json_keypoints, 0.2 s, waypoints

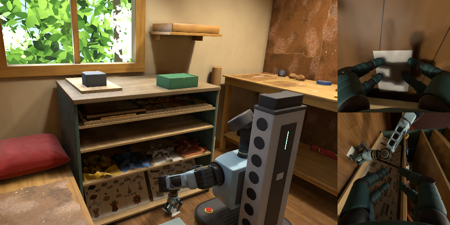R 370 -87 306, 50 85 -14, 7 12 99, 21, tips 19 -18 131, 19 19 131, -19 19 131, -19 -19 131. L 482 133 4, 0 0 -100, -17 99 0, 44, tips 19 34 120, 19 -27 119, -19 -30 119, -19 26 119. Base. Camera -752 958 1180, 81 -50 -29, -51 -86 4
{"right": {"points": [310.3, -189.8, 322.5, 368.8, -89.7, 285.3, 371.6, -84.7, 326.1], "thumb": [18.5, -18.5, 130.8], "index": [18.6, 18.9, 131.1], "middle": [-18.6, 18.7, 131.0], "ring": [-18.6, -18.6, 130.9]}, "left": {"points": [482.2, 132.8, 123.6, 476.4, 164.7, 3.7, 487.2, 101.3, 3.6], "thumb": [18.7, 33.6, 119.6], "index": [18.6, -26.9, 119.2], "middle": [-18.6, -30.4, 119.3], "ring": [-18.6, 26.2, 119.2]}, "base": [0.0, 0.0, 0.000]}

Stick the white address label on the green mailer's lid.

{"right": {"points": [310.2, -189.4, 322.6, 368.9, -89.5, 285.1, 371.8, -84.5, 326.4], "thumb": [18.5, -18.7, 130.9], "index": [18.6, 19.5, 131.1], "middle": [-18.6, 19.1, 131.5], "ring": [-18.6, -18.7, 130.7]}, "left": {"points": [481.0, 133.6, 118.3, 475.5, 163.1, -1.8, 485.9, 103.4, -1.7], "thumb": [18.7, 29.7, 117.9], "index": [18.6, -26.6, 118.1], "middle": [-18.6, -27.1, 118.1], "ring": [-18.6, 25.8, 117.5]}}
